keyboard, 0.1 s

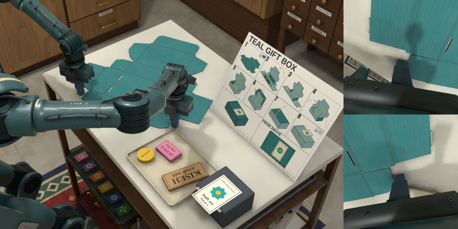R -2 1096 1074, 0 100 0, 90 0 -43, 0. L -335 1096 1236, 0 100 0, 90 0 -43, 0. Base. Camera 1108, -1 70 71, 100 1 0

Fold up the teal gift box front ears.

-
